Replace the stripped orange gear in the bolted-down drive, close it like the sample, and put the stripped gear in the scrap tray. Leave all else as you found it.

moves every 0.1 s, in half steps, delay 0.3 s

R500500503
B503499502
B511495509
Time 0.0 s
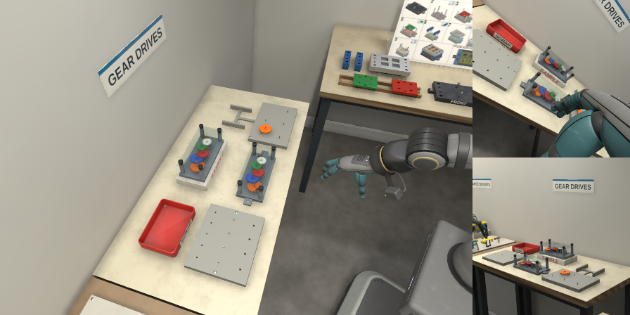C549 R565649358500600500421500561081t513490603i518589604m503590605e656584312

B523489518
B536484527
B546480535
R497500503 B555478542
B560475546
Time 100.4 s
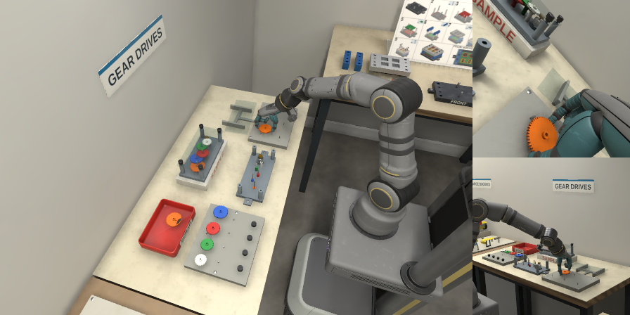C549 R526691454500600500405500530028t512512604i512567606m505537562e593610391

hold
Rt501518497i502483497m500500497
R500496500t500517497
R500488500m500500497
R500480500m500500497
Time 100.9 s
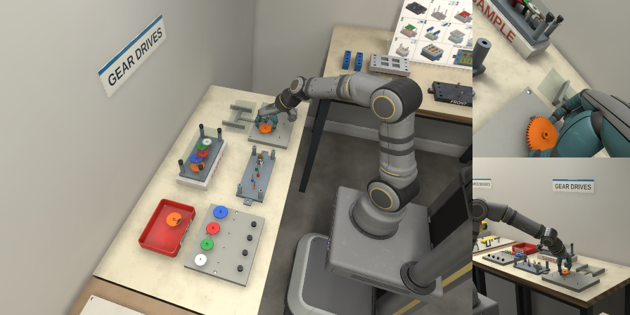C549 R526691454500600500405500530025t513513604i513565605m505537560e593610391

R500474500
R500470500
R498466493t502517497m500500498
R495466479
R491466458
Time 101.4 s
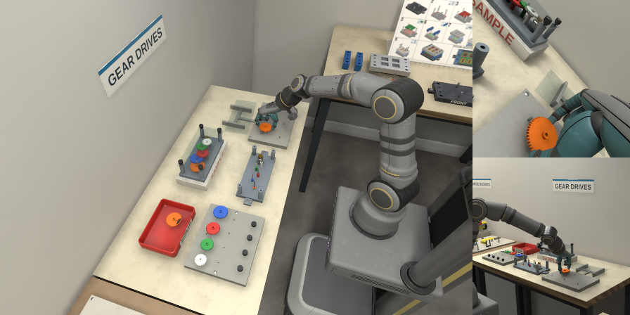C549 R526688454500600500405500530025t512513604i513565605m505537555e593610390

R486466434
R481464410m500501499
R478464390
R476468375
R474476368
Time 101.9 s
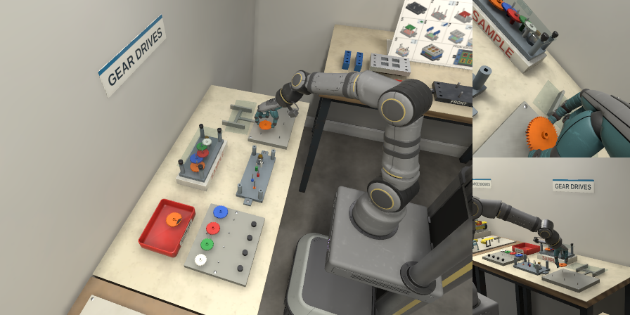C549 R525682448500600500405500530025t513513604i513565605m505537553e596608385

R474486365
R473496363
R474504365
R474508365
R476512375
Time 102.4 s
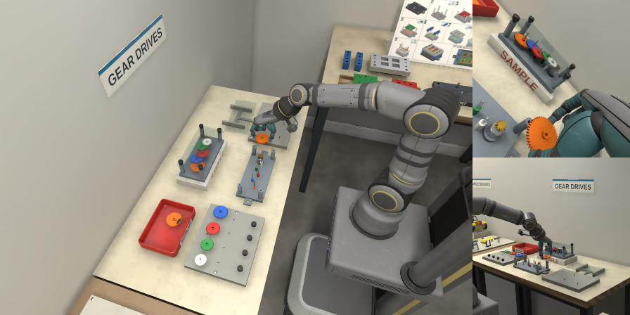C549 R520676424500600500405500530025t513513604i513565605m505538553e605605373

R478514387
R481518410
R487524432
R491524458
R495516476
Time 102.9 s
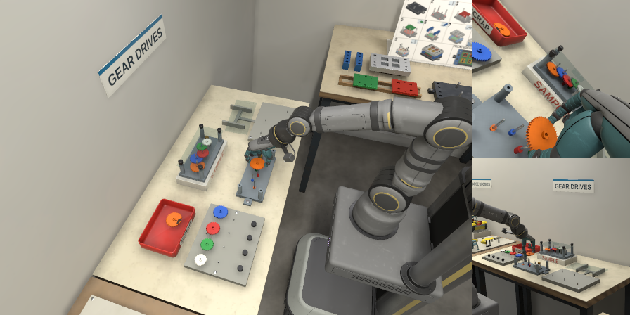C549 R515678398500600500405500530025t513513604i513565605m505538553e610606366

R497508492
hold
hold
hold
hold
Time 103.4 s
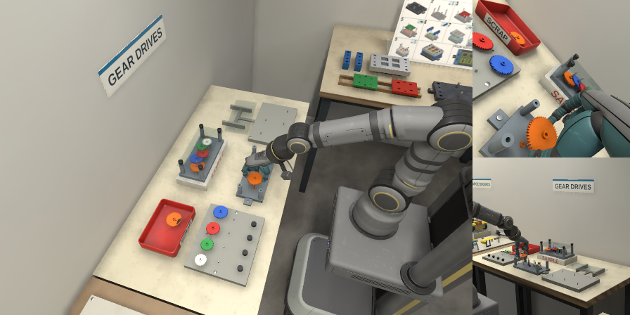C549 R514681388500600500405500530025t513513604i513565605m505538553e610606365

R500502503
R500504503
R500506503
R499506501
hold
R499504501
hold
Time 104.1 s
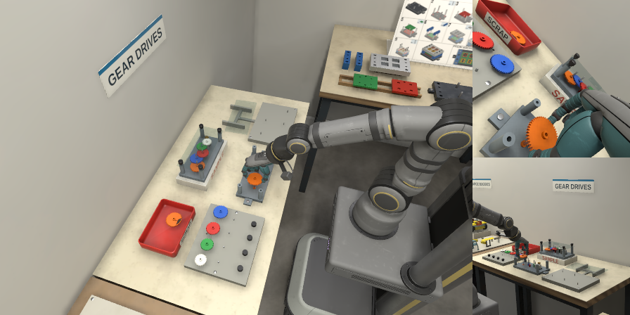C549 R514682389500600500405500530025t513513604i513565605m505538553e610606365

R499504501
R499504501
R499506501
R501508501
R501508501
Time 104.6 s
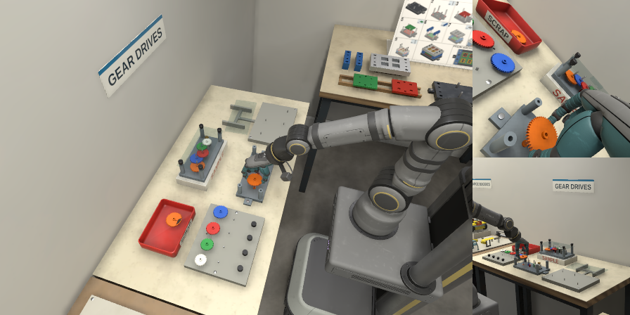C549 R514683389500600500405500530025t513513604i513565605m505538553e609606365

R500512500
R499512501
R499516501
R499514501
R500516500
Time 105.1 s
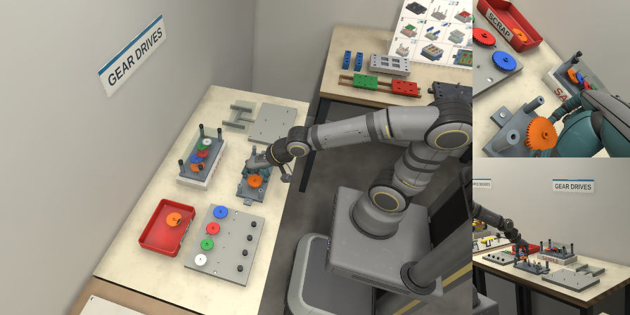C549 R514685389500600500405500530025t513513604i513565605m505538553e609606365

R500514500
R500516503
R500516503
R500516503
R499514501
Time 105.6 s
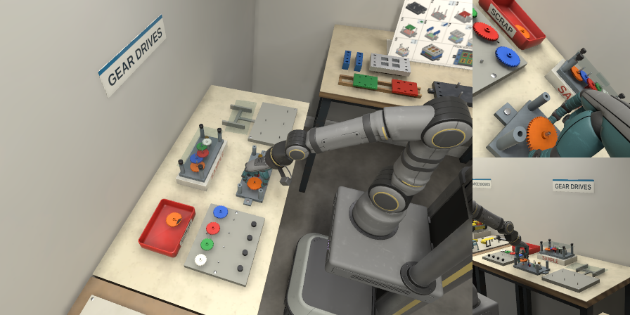C549 R514688388500600500405500530025t513513604i513565605m505538553e607606366

R499512501
R499508501
hold
R500502500
hold
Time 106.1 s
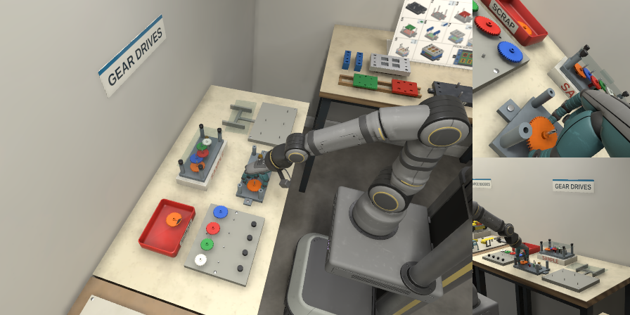C549 R514691389500600500405500530025t513513604i513564605m505538553e606606367

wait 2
Rt501511499i501490499
R499498501t500502500i500498500
R499496501t500499500i500501500
R499494501t500498500i500501500
R499488501t500498500i500502500
R500480500t500498500i500502500
R501468501t500493500i500507500m500499503
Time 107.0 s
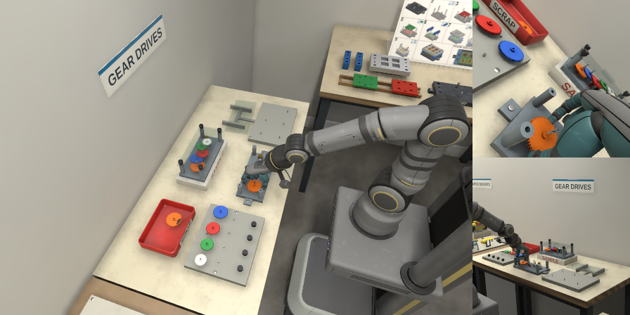C549 R514691389500600500405500530028t513512604i513566606m505538553e606606367

R500458503t500494500m500500505
R500452503t500496500m500500505
R497452500500498500500m500500505
R487458490500494500500m500500505
R473466477500488500500m500499504
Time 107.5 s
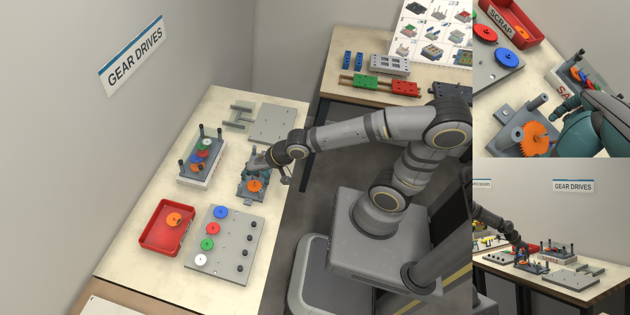C549 R514686389500600500405500530037t513506605i513573606m505537556e608606366

R451478456500484500500
R434488439500482500500
R416506423500482500500
R406522416500482500500
R410532417499482501500
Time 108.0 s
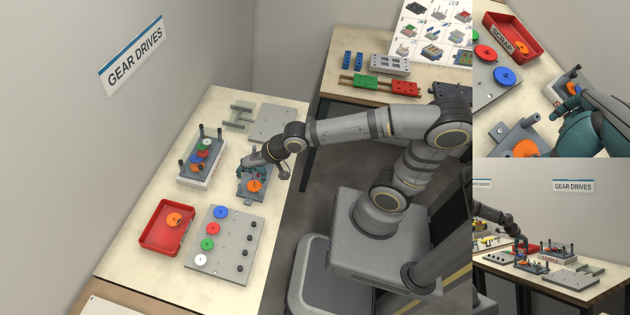C549 R509678384500600500403500524038t513505605i513574606m505536562e609606366

R421536427499482501500e413520550
R439536445499484501500
R457534461499484501500
R475522479
R490512490
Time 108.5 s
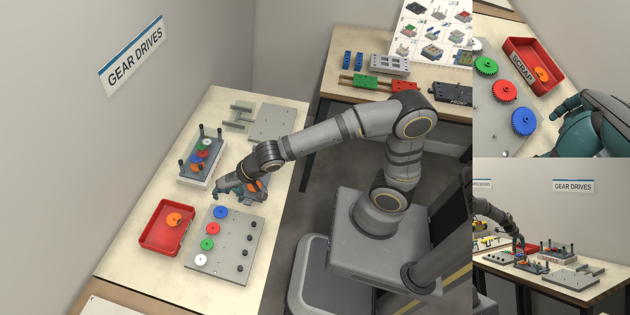C549 R492683369501600500401501512038t513505605i513574606m505536562e593607375

hold
hold
hold
hold
R499510501500498500500
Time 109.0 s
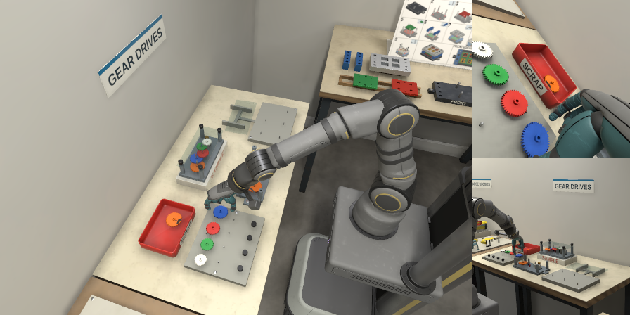C549 R488687365500600500400500506038t513505605i513574606m505536562e586610378

R499520501
R499526501
R499522501
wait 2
R499502501
hold
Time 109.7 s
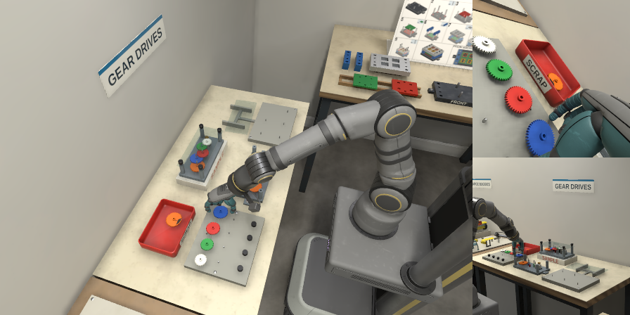C549 R488690365500600500400500505038t513505605i513574606m505536562e585610379

hold
hold
Rt500505500i500496500
hold
hold
Rt500504500i500496500
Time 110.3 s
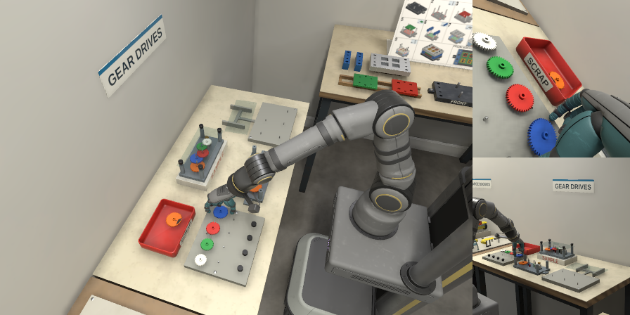C549 R488691365500600500400500505037t513505605i513574606m505536562e584610379

Rt500504500i500496500
Ri500496500
Rt500504500i500495500
Rt500504500i500495500
Rt500504500i500494500
Rt500502499i500497499
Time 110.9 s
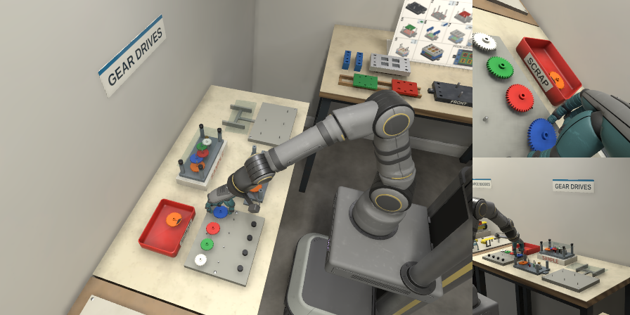C549 R488691365500600500400500505027t513512605i513567606m505536562e584610379

Rt500508499i501491498m500500499
Rt501515497i502486496m500500497
R501496501t501517497i502484497
R501492501t501518497m500500497
R501484501i501485497m500500497
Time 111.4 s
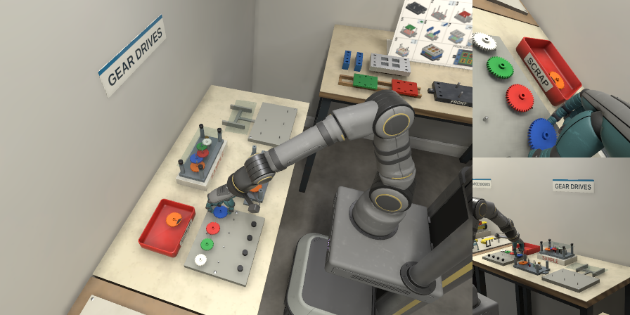C549 R488691365500600500400500505023t513514604i513562605m505536562e584610379

R499478501t501517497
R502472507i501483496m500500497
R510466515
R522458529
R535452544i502484496m500500498
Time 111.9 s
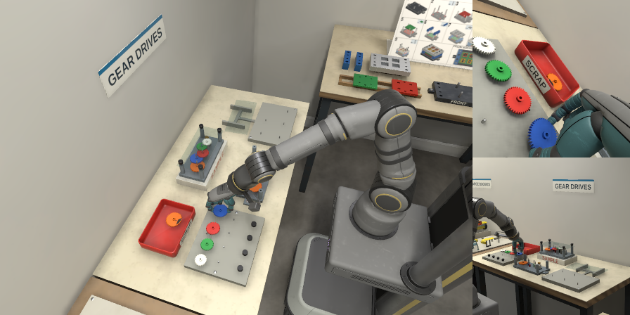C549 R488689365500600500400500505022t513515605i513563605m505536557e585610379

R548450563
R561450578
R571462590
R576478597m500501499
R576496594
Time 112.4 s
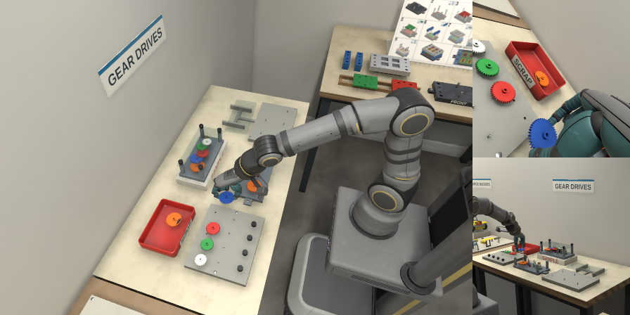C549 R494680372500600500400500505022t513515605i512562605m505536554e593607377

R567508586500500500500
R554518568
R539528551
R523528533
R513520518
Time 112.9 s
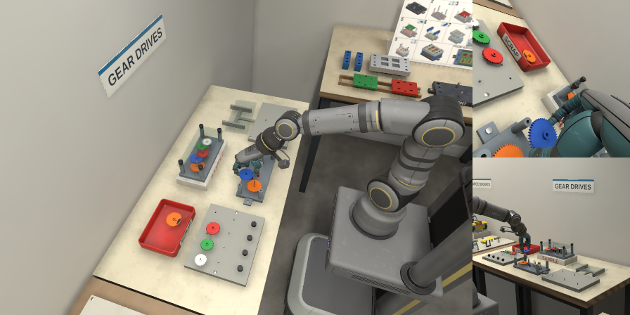C549 R508677390500600500400500505022t513515605i512562605m505537553e604606367

hold
hold
hold
hold
R499502501
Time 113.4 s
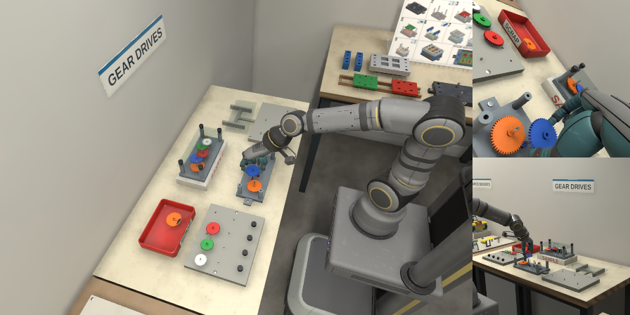C549 R512681396500600500400500505022t513515605i512562605m505537553e605606367

R499504501
R500506500
R500506500
R500506500
R499506501
hold
R499504501
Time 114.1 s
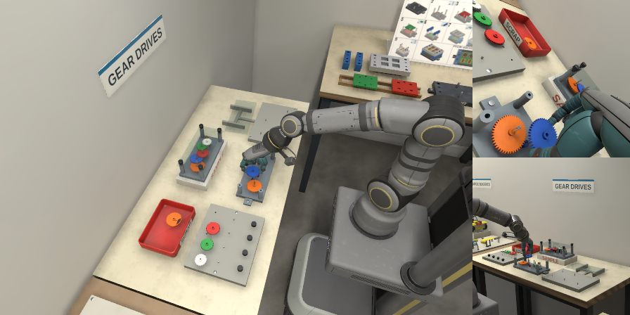C549 R512682396500600500400500505022t513515605i512562605m505537553e605606367

R500504500
R500506500
R500508500
R499510501
R499512501
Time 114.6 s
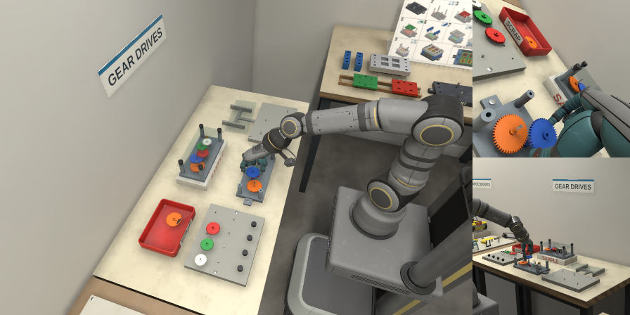C549 R512683396500600500400500505022t513515605i512562605m505537553e604606368

R499514501
R499514501
R500514500
R500514500
R501516501
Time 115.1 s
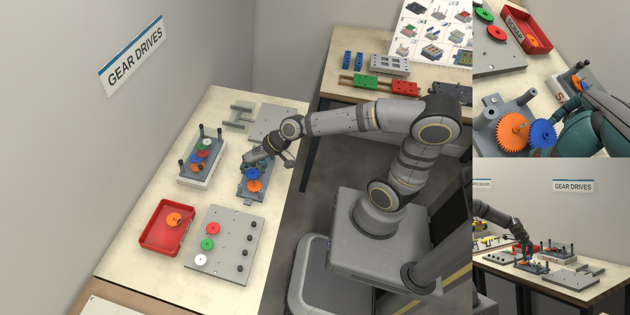C549 R512685396500600500400500505022t513515605i512562605m505537553e604606369

R500516503
R500514503
R499512501
R499508501t500516496
hold
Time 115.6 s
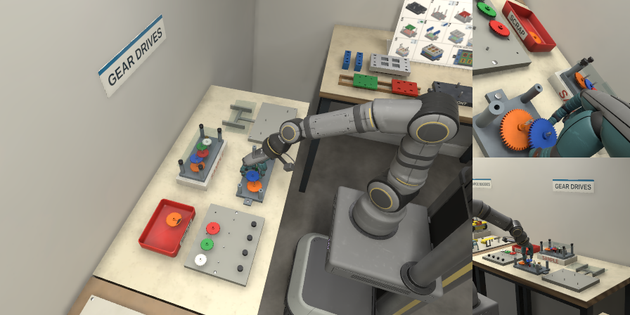C549 R512688396500600500400500505022t513515605i512562605m505537553e603606370

hold
hold
Rt500510498i501490498
R500498500t500502500i500498500
Rt500499500i500501500
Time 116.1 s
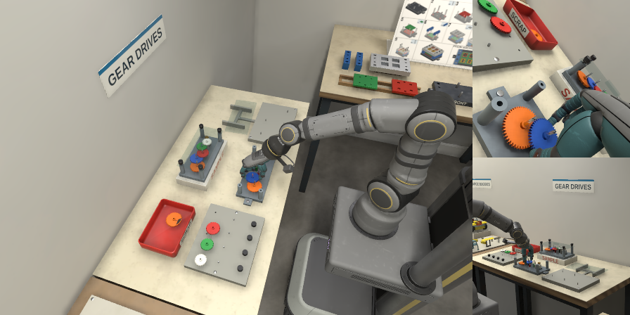C549 R512690396500600500400500505022t512515604i512562605m505537553e602606371

R500496500t500499500i500502500
R499492501t500498500i500502500
R499486501t500498500i500502500
R500480503t500493500i500507500m500499503
R500476500500502500500t500494500m500500505
R496468493500508500500m500500505
R487460482500516500500t501499500i501502500m500500505
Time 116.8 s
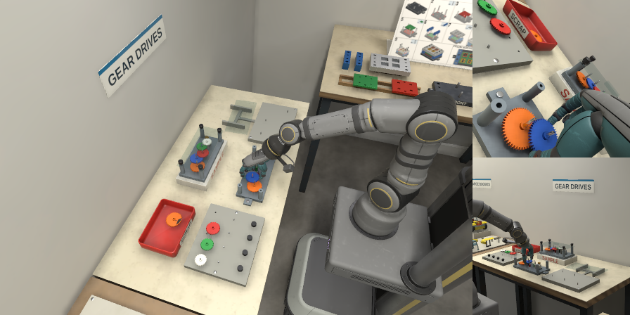C549 R512689395500600500400500505027t512512604i512565605m505537553e603606370

R474452464500522500500m500500505
R462450444500526500500
R446466421501526499500
R436486402501526499500
R427504391500526500500
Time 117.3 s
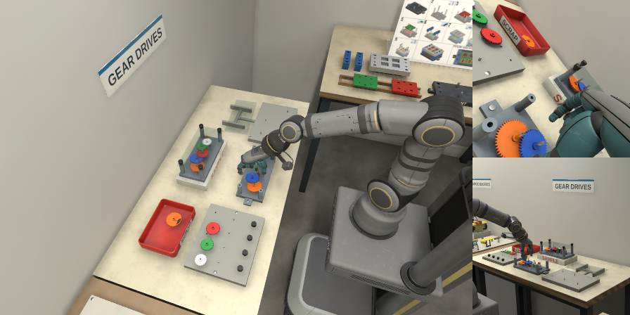C549 R511682393500600500401500512035t513507604i513572605m505537560e605606367

R424510389497526503500
R421514389499526504500
R421518391500528506500
R428526401502528504500
R439530414502528504500
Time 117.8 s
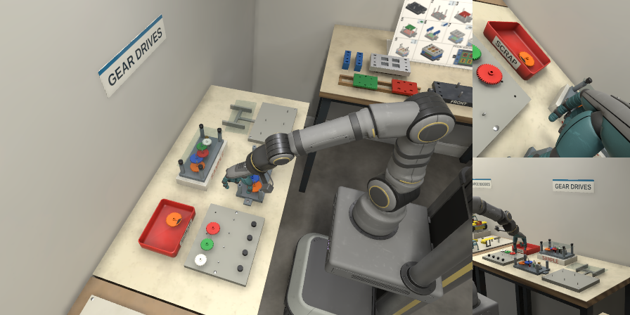C549 R499680375502600501404502529035t513507604i513572605m505537562e598606373

R455530435500528503500
R469528454500526503500
R482520475
R491510489500510500500
R497504497500504500500
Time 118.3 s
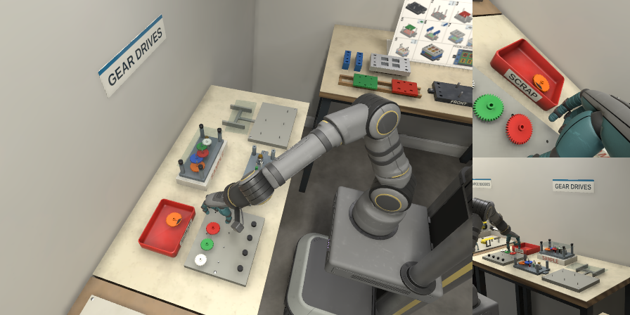C549 R486684355500600500411500546035t513507604i513572605m505537562e576614380

hold
hold
hold
R499508501
R499518501
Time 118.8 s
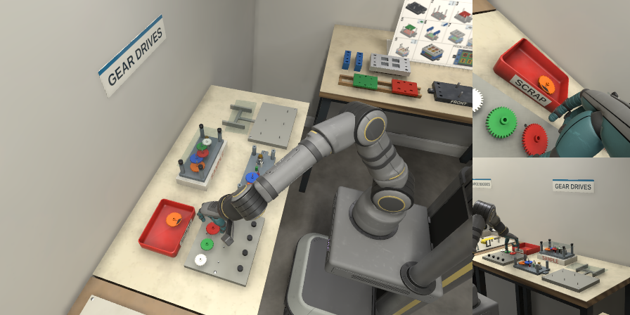C549 R483687352500600501416500554035t513507604i513572605m505537562e571617379

R499524501
R500522503
hold
hold
hold
hold
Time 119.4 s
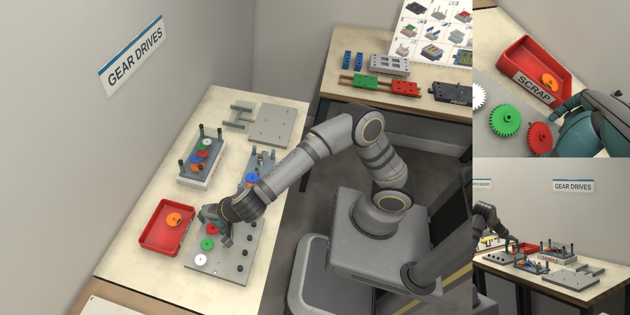C549 R483690352500600501416500554035t513507604i513572605m505537562e570618379

Rt500503500i500497500
R500500500t500505500i500495500
Rt500505500i500495500
Rt500505500i500495500
Rt500504500i500495500
Rt500504500i500495500
Rt500504500i500495500
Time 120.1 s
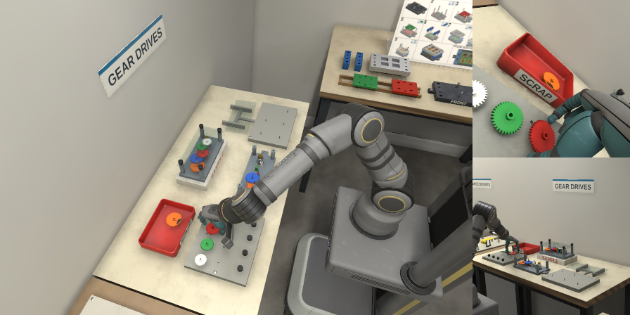C549 R483691352500600501416500553029t513511604i513568605m505537562e570618379

Rt500504500i500495500
Rt500499500i500499500
Rt500505499i500494499
Rt500512498i501488497m500500497
Rt501517497i502484496
hold
R500494503t501517496i502484496m500500497
